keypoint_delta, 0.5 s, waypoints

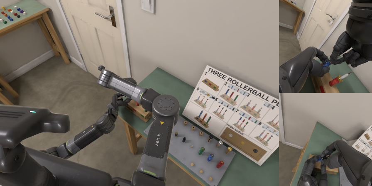R -94 774 601, 0 100 0, 82 0 57, 1, tips 6 39 123, 25 51 125, 4 57 126, -10 41 57, -22 41 51. L -99 812 598, 80 31 52, 55 -1 -84, 12, tips 14 -34 124, 24 -60 126, 6 -61 126, -10 -42 56, -22 -42 51. Base. Camera 868, -4 79 61, 100 5 0

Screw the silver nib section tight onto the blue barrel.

R499501500506499469496499530t506490501i499517500m501512499r500498505l501498505 L500499501505502490495502506t500504500i499495500m499496500r500500500l500500500 B500500500
